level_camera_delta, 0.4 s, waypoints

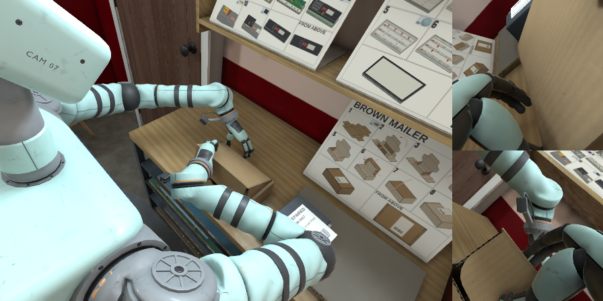R -10 556 499, 16 84 52, 25 -54 80, 46, tips 14 9 105, 18 68 105, 3 67 105. L 83 625 590, 1 100 -9, -82 6 58, 55, tips 11 -6 104, 18 -73 105, 3 -73 105. Base. Camera 1536, 5 72 69, 100 -7 0

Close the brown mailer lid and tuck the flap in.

R501520502487500504487t498503500i500499500m500500500 L500501500500500500501t502501501i500500500m500500500
